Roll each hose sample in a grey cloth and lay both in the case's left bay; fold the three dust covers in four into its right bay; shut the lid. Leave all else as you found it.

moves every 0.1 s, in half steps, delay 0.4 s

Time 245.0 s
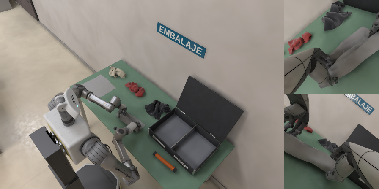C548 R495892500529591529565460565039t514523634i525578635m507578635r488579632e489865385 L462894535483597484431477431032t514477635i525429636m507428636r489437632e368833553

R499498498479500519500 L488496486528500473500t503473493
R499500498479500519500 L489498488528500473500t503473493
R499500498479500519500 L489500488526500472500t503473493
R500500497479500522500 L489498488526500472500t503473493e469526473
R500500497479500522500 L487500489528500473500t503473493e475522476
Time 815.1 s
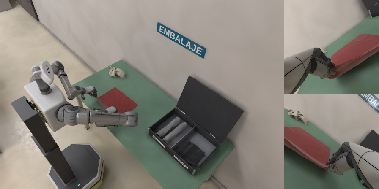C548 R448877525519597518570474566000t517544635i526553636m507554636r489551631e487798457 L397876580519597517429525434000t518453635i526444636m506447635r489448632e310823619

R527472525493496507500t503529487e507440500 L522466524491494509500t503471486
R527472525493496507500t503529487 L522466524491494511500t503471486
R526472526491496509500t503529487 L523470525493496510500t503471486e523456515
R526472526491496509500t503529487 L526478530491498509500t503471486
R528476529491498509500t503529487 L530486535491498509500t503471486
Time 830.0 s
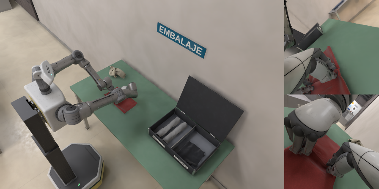C548 R466897599502600503429499571000t516537635i528550634m507556636r489551631e462800513 L446897578506600504430501571002t516463635i525445636m506445636r489448632e363789615

Rt504534486 Lt504468486m500511494
Rt504534486 Lt504469486
Rt504533486 Lt504469486
Rt504533486i494485493 Lt504469486
R498506497t504533486 Lt504469486
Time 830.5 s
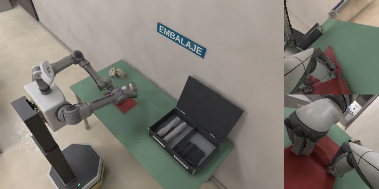C548 R466897599502600503429499571000t516539635i523553635m506555635r489551631e462800513 L446897578506600505430501571000t517460635i527446635m505445636r489448632e363789615

Rt504533486 Lt504469486
R498502497t504533486 L494502495t504469486
R498492497t504533486 L494492495t504469486
R498482497t504533486m500490495 L495482496t504469486
R498474497t504533486e507496493 L495474496t504469487
R498468494t504533486e509492489 L494466495498498501500t504469487
R498458494t504533486e511486492 L495458493t504469487
R499450496t504533486 L498452494501500502500t504469487
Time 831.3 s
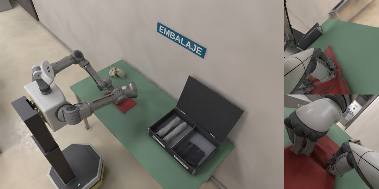C548 R466896599502600503429499571000t517540635i527552635m506555636r489551631e463797513 L446896578506600505430501571000t517460635i527446635m506444637r489448632e362788616

R498448497t504533486 L498450494t504469487
R498450497500502500500t504533486 L497450495t504469487
R498450497t504533486 L497448495500502500500t504469487
R498460497t504533486 L497462495t504469487
R500480497t504533486 L498480497t504469487e503486498
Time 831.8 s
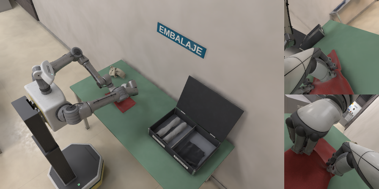C548 R466885598502600503429499571000t517540635i527553635m508556636r489551631e468789509 L446885578505600504429500571000t517460635i527446635m506444637r489448632e361779617

R500494497t504533486 Lt504469487m500513494e505494497
Rt504533485i493484492m498488494 Lt504469486
Rt504533485 Lt504469486i494515493
Rt504533485 Lt504468486
Rt504532485i492485493 Lt504468486i493514494
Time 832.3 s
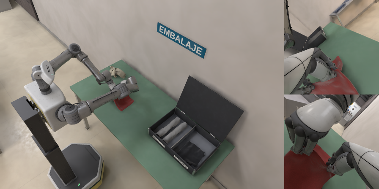C548 R466876598502600503430499571000t517541635i527553635m508556636r489551631e469782508 L445876578505600504430500571000t517459635i527446635m506444637r489448632e360773618

Rt504532485 Lt504468486
Rt504532485 Lt504468486i493514494
Rt504532486 Lt504468486i496517492
Rt504532486 Lt504468486
Rt504532486 Lt504468486m496514493
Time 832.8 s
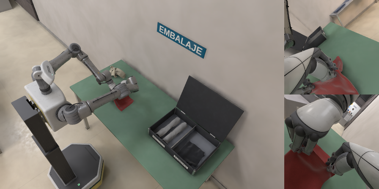C548 R466876598502600503430499571000t517542635i529552635m508556636r489551631e469782508 L445876578505600504430500571000t517459635i526446635m510443637r489448632e360773618

Rt504532486 Lt504468486i494514494
Rt504532485 Lt504468486
Rt504532485 Lt504468486
Rt504532485 Lt504467486i492513494
Rt504532486 Lt504466486
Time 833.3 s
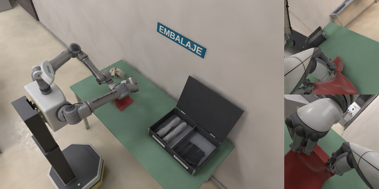C548 R466876598502600503430499571000t517542635i529552635m508556636r489551631e469782508 L445876578505600504430500571000t517460635i528448635m510443638r489448632e360773618

R499482498t504532486 L498484497t504466486
R499460498t504532486 L498462497t504467486i495516493
R498448497500502500500t504532486 L497448495t504467485
R498446497t504532485 L497446495503502500500t504467485
R500446497t504532485 L498446497t504467485i497518492
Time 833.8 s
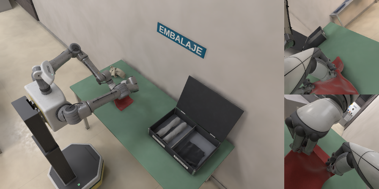C548 R467875598502600503430499571000t517542635i529552635m508556636r489551631e470781508 L445875578505600504430500571000t517459635i525446636m510444638r489448632e360772618

R500446497497502500500t504532485 L499448498500502500500t504467485
R502446499t504532486 L499446498t504467485e490478503
R499448498t504532486 L498448497t504467485i496517492e494474499
R499446496t504532486 L499448496t504466485
R502446496500502500500t504532486 L499448496501502502500t504466485
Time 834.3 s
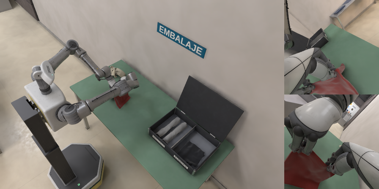C548 R467861598503600502431500572000t517542635i529552635m508556636r489551631e471769506 L446861578505600505431500572000t517460635i524446636m510444638r489449632e356764619

R509452491t504532486e505486489 L506452491t504466485
R517460486t504532486 L517460483t504466485i495516493
R525464480t504532486 L524464478t504467485
R525464477t504532486 L525466477t504466485
R525464477t504532486 L525464477t504466485
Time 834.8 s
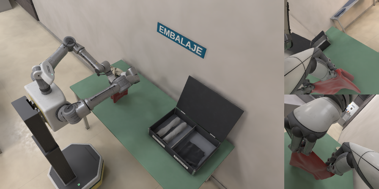C548 R468847598503600502432501573000t517542635i529552635m508556636r489551631e471759504 L446847578505600505432499573000t517460635i526447635m510444637r489449632e354756619

R524464478t504532486 L524464478t504466485e526490484
R524464478t504532485 L524464478t504466485e523488484
R522464479t504532486 L524464478t504466485e521492485
R525464480t504532486e511506485 L524466478t504466485e521496485
R525466480t504532486 L524466478t504466485e521496485
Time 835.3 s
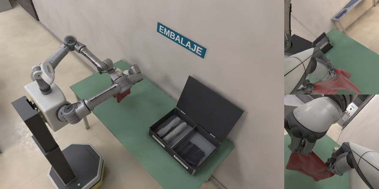C548 R475838593503600502432500573000t517542635i529552635m508556636r489551631e474753498 L453838572504600505432499573000t517460636i522446635m510445637r489449632e359752615

R530472476t504532486 L528470478t504466485e527502483
R534480476t504532486 L533482474t504466485e534506479
R540486474t504532486 L539486472t504466485e539510475
R542488473t504532486 L542488473500500497500t504466485e540512474
R540486474t504532486 L542488473t504466485
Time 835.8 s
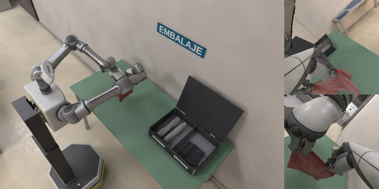C548 R483829587503600502432500573000t517542635i529552635m508556636r489551631e476751492 L461829567504600505432499573000t517460636i522446635m510445637r489449632e365749611

R539486472t504532486 L539486472t504466485
R539486472t504532486 L538486473t504466485
R538486473t504532486e510528493 L537486476t504466485
R525490483t504532486 L526490482t504466485
R510496493t504532486 Lt504466485
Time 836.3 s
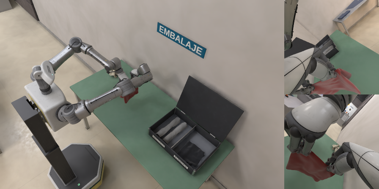C548 R495825580502600502432500573000t517542635i529552635m508556636r489551631e479751487 L473826559505600505432499573000t517460636i522446635m509445637r489449632e375750604

Rt504532486 Lt504466485
Rt504532486 Lt504466485
Rt504532486 Lt504466485
Rt504532486 Lt504466485
Rt504532486 Lt504466485
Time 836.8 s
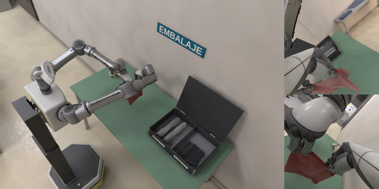C548 R501824576502600502432500573000t517542635i529552635m508556636r489551631e480754485 L480824556505600505432499573000t517460636i522446635m509445637r489449632e380752599

Rt504532486 L498498501t504466485
R496498501t504532486 L497498502t504466485
Rt504532486 Lt504466485
Rt504532486 Lt504466485
Rt504532486 Lt504466485
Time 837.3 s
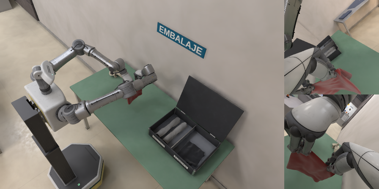C548 R501824576502600502432500573000t517542635i529552635m508556636r489551631e480754485 L480824556505600506432499573000t517460636i522446635m509445637r489449632e380752599

Rt504532486 Lt504466485
Rt504532486 Lt504466485
Rt504532486 Lt504466485
Rt504532486 Lt504466485
Rt504532486 Lt504466485
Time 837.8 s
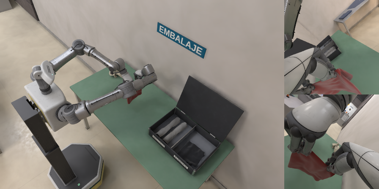C548 R501824577503600502432500573000t517542635i529552635m508556636r489551631e480754485 L479824556505600505432500573000t517460636i522446635m509445637r489449632e380752599

Rt504532486 Lt504466485
Rt504532486 Lt504466485
Rt504532486 Lt504466485
Rt504532486 Lt504466485
Rt504532486 Lt504466485
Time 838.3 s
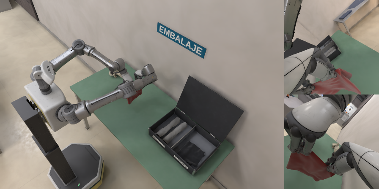C548 R501824577503600502432500573000t517542635i529552635m508556636r489551631e480754485 L479824556505600505432500573000t517460636i522446635m509445637r489449632e380752599

Rt504532486 Lt504466485
Rt504532486 Lt504466485
Rt504532486 Lt504466485
Rt504532486 Lt504466485
Rt504532486 Lt504466485
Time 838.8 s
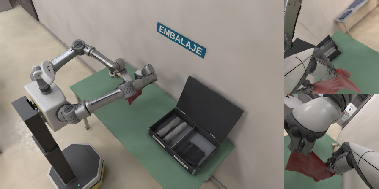C548 R501824577502600502432500573000t517542635i529552635m508556636r489551631e480754485 L479824556505600505432500573000t517460636i522446635m509445637r489449632e380752599

Rt504532486 Lt504466485
Rt504532486 Lt504466485
Rt504532486 Lt504466485 B500498500
Rt504532486 Lt504466485 B500493500
Rt504532486 Lt504466485 B500488500
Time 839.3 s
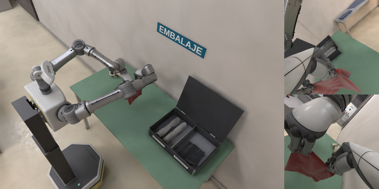C548 R501824577502600502432500573000t517542635i529552635m508556636r489551631e480754485 L479824556505600505432500573000t517460636i522446635m509445637r489449632e380752599

Rt504532486 Lt504466485 B500482500
Rt504532486 Lt504466485 B500477500
Rt504532486 Lt504466485 B500471500
Rt504532486 Lt504466485 B500467500
Rt504532486 Lt504466485 B500462500
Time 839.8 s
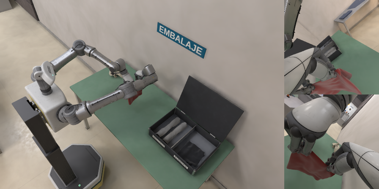C548 R504824574503600502432501573000t517542635i529552635m508556636r489551631e484754482 L482824553505600505432500573000t517460636i522446635m509445637r489449632e383752596

Rt504532486 Lt504466485 B500458500
Rt504532486 Lt504466485 B500453501
Rt504532486 Lt504466485 B500449501
Rt504532486 Lt504466485 B500446500
Rt504532486 Lt504466485 B500443500
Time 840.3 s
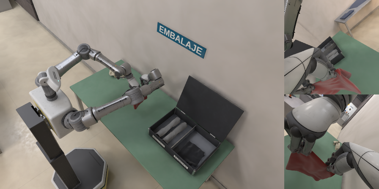C548 R517824559503600502432501573000t517542635i529552635m508556636r489551631e497754468 L496824539505600505432500573000t517460636i522446635m509445637r489449632e396752582

Rt504532486 Lt504466485 B500440500
Rt504532486 Lt504466485 B500437500
Rt504532486 Lt504466485 B500435500
Rt504532486 Lt504466485 B500434500
Rt504532486 Lt504466485 B500433500
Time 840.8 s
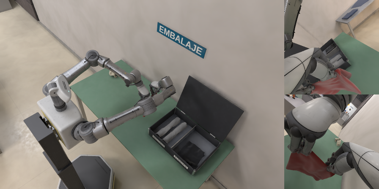C548 R538824538503600502432500573000t517542635i529552635m508556636r489551631e518754446 L517824517505600505432500573000t517460636i522446635m509445637r489449632e417752560

Rt504532486 Lt504466485 B500432500
Rt504532486 L496498501t504466485 B500431500
Rt504532486 Lt504466485 B500432500
Rt504532486 Lt504466485 B500433501
Rt504532485 Lt504466485 B500434501
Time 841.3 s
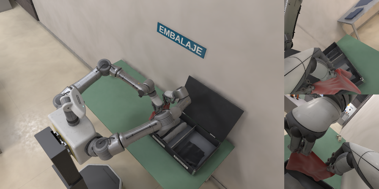C548 R563824511503600502432500573000t517542635i529552635m508556636r489551631e543754419 L542824490505600505432500573000t517460636i522446635m509445637r489449632e442752533

Rt504532485 Lt504466485 B500435500
Rt504532486 Lt504466485 B500437500
Rt504532486 Lt504466485 B500440500
Rt504532486 Lt504466485 B500443500
Rt504532486 Lt504466485 B500446500
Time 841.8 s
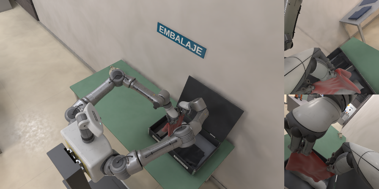C548 R589824484502600502432500573000t517542635i529552635m508556636r489551631e568754393 L567824464505600506432500573000t517460636i522446635m509445637r489449632e468752507

Rt504532486 Lt504466485 B500450500
Rt504532486 Lt504466485 B500453500
Rt504532486 Lt504466485 B500458501
Rt504532486 Lt504466485 B500462500
Rt504532486 Lt504466485 B500467500
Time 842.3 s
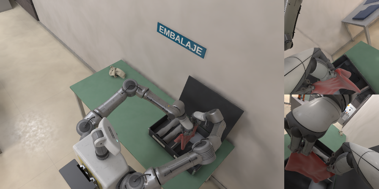C548 R610824462502600502432500573000t517542635i529552635m508556636r489551631e590754370 L589824441505600506432499573000t517460636i522446635m509445637r489449632e489752484

Rt504532486 Lt504466485 B500472500
Rt504532486 Lt504466485 B500477500
Rt504532486 Lt504466485 B500482500
Rt504532486 Lt504466485 B500488500
Rt504532486 Lt504466485 B500494500
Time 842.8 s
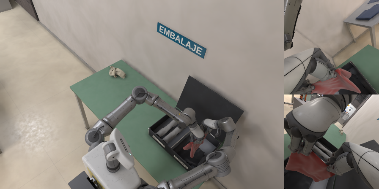C548 R624824447502600502432500573000t517542635i529552635m508556636r489551631e604754356 L603824427505600506432499573000t517460636i522446635m509445637r489449632e502752470

Rt504532486 Lt504466485
Rt504532486 Lt504466485
Rt504532486 Lt504466485
Rt504532486 Lt504466485
Rt504532486 Lt504466485
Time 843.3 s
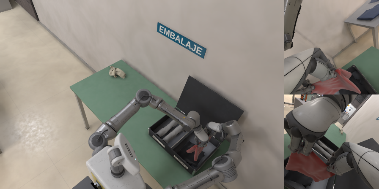C548 R628824443502600502432500573000t517542635i529552635m508556636r489551631e608754352 L607824423505600506432499573000t517460636i522446635m509445637r489449632e506752466

Rt504532486 Lt504466485
Rt504532486 Lt504466485
Rt504532486 Lt504466485
Rt504532486 Lt504466485
Rt504532486 Lt504466485
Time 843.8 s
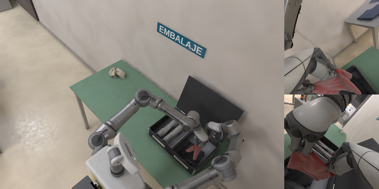C548 R628824443502600502432500573000t517542635i529552635m508556636r489551631e608754352 L607824423505600506431499573000t517460636i522446635m509445637r489449632e507752466

Rt504532486 Lt504466485
Rt504532486 Lt504466485
Rt504532486 Lt504466485
Rt504532486 Lt504466485
Rt504532486 Lt504466485
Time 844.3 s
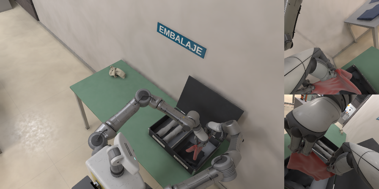C548 R628824444502600502432500573000t517542635i529552635m508556636r489551631e608754352 L606824423505600505431500573000t517460636i522446635m509445637r489449632e507752466

Rt504532486 Lt504466485
Rt504532486 Lt504466485
Rt504532486 Lt504466485
Rt504532486 Lt504466485
Rt504532486 Lt504466485
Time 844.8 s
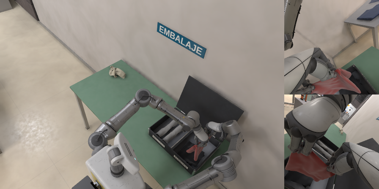C548 R628824443502600502432500573000t517542635i529552635m508556636r489551631e608754352 L606824423505600505431500573000t517460636i522446635m509445637r489449632e507752466

Rt504532486 Lt504466485
Rt504532486 Lt504466485
Rt504532486 Lt504466485
Rt504532486 Lt504466485
Rt504532486 Lt504466485
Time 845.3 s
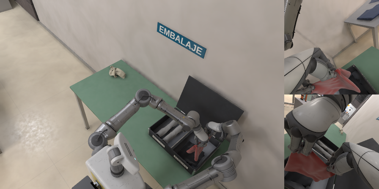C548 R628824443502600502432500573000t517542635i529552635m508556636r489551631e608754352 L606824423505600505431500573000t517460636i522446635m509445637r489449632e507752466

Rt504532486 Lt504466485
Rt504532486 Lt504466485
Rt504532486 Lt504466485
Rt504532486 Lt504466485
Rt504532486 Lt504466485
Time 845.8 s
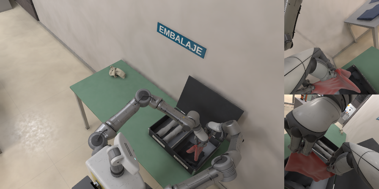C548 R628824443502600502432500573000t517542635i529552635m508556636r489551631e608754352 L606824423505600505431500573000t517460636i522446635m509445637r489449632e507752466

R501498492t504532486 L503498493t504466485
R515498477t504532486 L515498477t504466485
R528500463t504532486 L525500463t504466485
R532500458t504532486 L532500458t504466485
R533500457t504532486 L532500458t504466485
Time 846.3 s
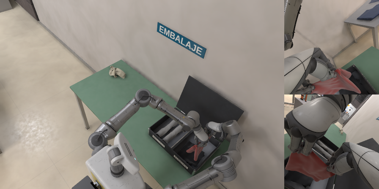C548 R628824443503600502432500573000t517542635i529552635m508556636r489551631e608754351 L607824423505600505431500573000t517460636i522446635m509445637r489449632e507752465

R530500459t504532486 L530498459t504466485e537516459
R528500460t504532486 L529498462t504466485e536516457
R528500460500500500500t504532486 L529500462499500498500t504466485e535518456
R532500458t504532486 L529500462t504466485
R532498458t504532486 L530500459t504466485
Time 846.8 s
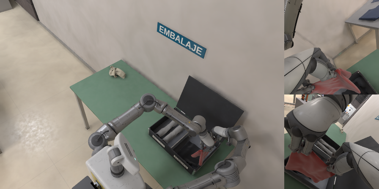C548 R637825432502600502432500573000t517542635i529552635m508556636r489551631e611755344 L616825412505600505432499573000t517460636i522446635m509445637r489449632e516755456

R525498465t504532486 L525500465t504466485
R512500482t504532486 L510498483t504466485
R499498496t504532486 L498496497t504466485
Rt504532486 L494496502t504466485
Rt504532486 Lt504466485
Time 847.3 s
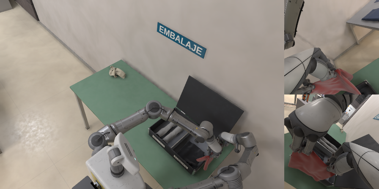C548 R647825422502600503432500573000t517542635i529552635m508556636r489551631e613757339 L625825402505600505432500573000t517460636i522446635m509445637r489449632e524758445

Rt504532486 Lt504466485
Rt504532486 Lt504466485
R496500498t504532486 L497500500t504466485
R496508501t504532486e498518511 L496510501t504466485e505520494
R494524502t504532486e498534511 L494524502t504466485e505534494
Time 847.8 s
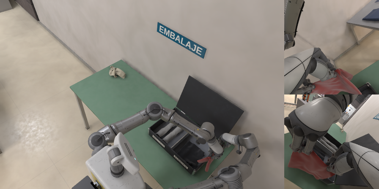C548 R647825421502600502432500573000t517542635i529552635m508556636r489551631e613757339 L626825401505600505432500573000t517460636i522446635m509445637r489449632e524758444

R496540501t504532486e500550510 L494540502t504466485e505550494
R496546498t504532486e501554509 L496546501t504466485e505556494
R497540500t504532486e500550507 L496540498t504466485e505552494
R496534498t504532486e499546508 L496532498t504466485e505546494
R494530499t504532486e499544508 L494530499t504466485e505544494
